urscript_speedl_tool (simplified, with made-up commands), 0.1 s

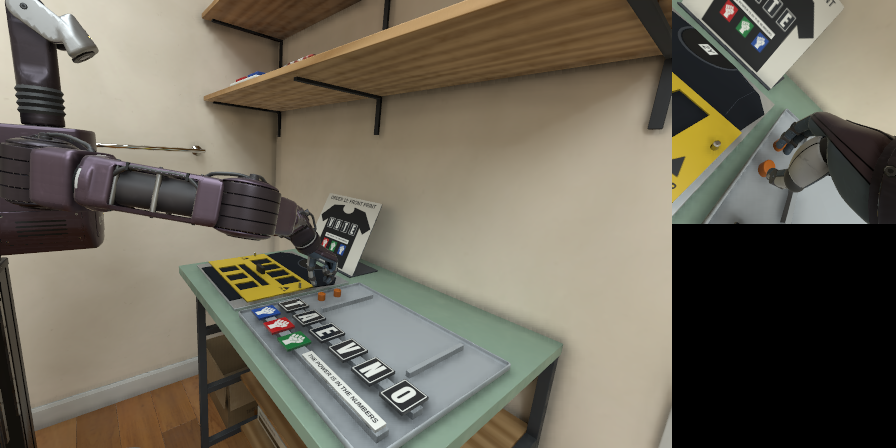R -22 328 805, 1 100 2, 78 -2 63, 27, tips 13 20 104, 20 60 105, 6 59 105, -8 34 55, -18 33 50. Camera 1186, 1 21 98, 100 -6 0

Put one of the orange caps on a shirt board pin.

speedl(in_tool([-0.011, 0.003, 0.046, 0.00, 0.00, 0.00]), a=5)
rq_move(158)
set_thumb([0.000, 0.000, 0.000])
set_index([0.000, 0.000, 0.000])
set_middle([0.000, 0.000, 0.000])
set_ring([0.000, 0.000, 0.000])
set_little([0.000, 0.000, 0.000])
